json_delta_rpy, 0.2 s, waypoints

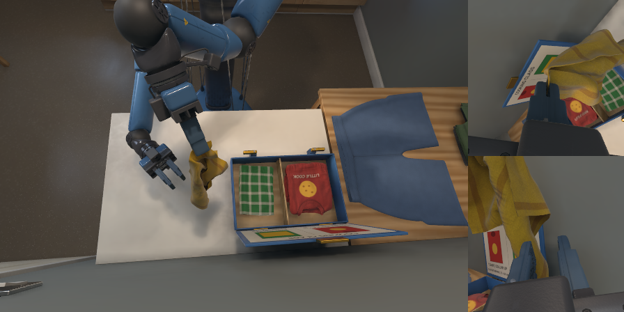R 596 -157 268, 72 61 34, 65 -76 0, 28. L 589 -73 516, 65 33 -69, -61 -31 -73, 2. Base. Camera 751 -47 947, -31 9 -95, 6 100 7

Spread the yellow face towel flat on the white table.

{"right": {"position": {"x": 7.1, "y": 1.5, "z": 1.6}, "rotation": {"roll": 0.8, "pitch": -0.8, "yaw": 0.0}}, "left": {"position": {"x": 0.2, "y": -0.1, "z": 2.8}, "rotation": {"roll": 0.0, "pitch": -0.1, "yaw": 0.1}, "grip": 0.00}, "base": {"forward": 0.0, "left": -0.1, "turn_left": 0.0}}
